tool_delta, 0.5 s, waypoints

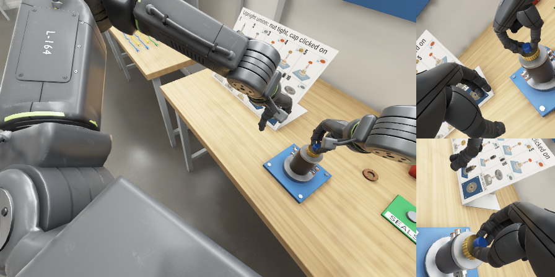R 282 382 257, 0 100 0, 13 0 99, 10, tips 13 29 104, 20 52 105, 5 51 104, -9 36 47, -19 35 43. L 162 347 308, 0 100 0, -85 0 -53, 47, tips 13 -9 105, 20 -69 105, 6 -69 105, -8 -34 55, -18 -33 50. Base. Camera 529, 0 80 60, 100 0 0

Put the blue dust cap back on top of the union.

R500500510501500501490t503524490i498485494m500491496r500500500l500500501 L500500500500500500501t501500500i500500500m500500500r500500500l500500499
